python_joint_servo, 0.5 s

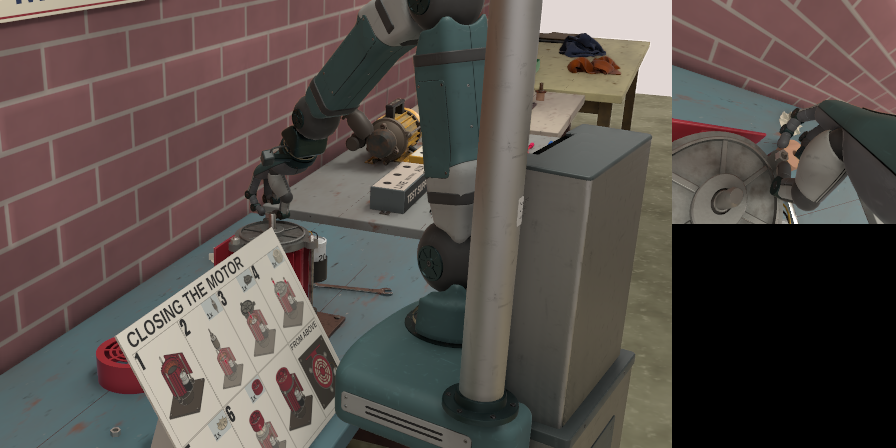R joints 20 4 129 10 3, 497 -145 188, 1 3 -100, 92 -39 0, 6, tips 12 32 106, 25 61 108, 6 44 69. Torso joints 569. Base. Camera -416 1032 720, 52 -79 -34, -83 -56 2
arm.servo_j([0.356, 0.067, 2.250, 0.177, 0.056])
arm.gripper.move(0.006)
arm.move_thumb(0.012, 0.032, 0.106)
arm.move_index(0.025, 0.061, 0.108)
arm.move_middle(0.006, 0.044, 0.069)
torso.move(0.569)
base.move(0.000, 0.000, 0.000)

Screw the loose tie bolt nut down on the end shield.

arm.gripper.move(0.000)
arm.move_thumb(0.013, 0.041, 0.105)
arm.move_index(0.023, 0.050, 0.106)
arm.move_middle(0.006, 0.044, 0.068)
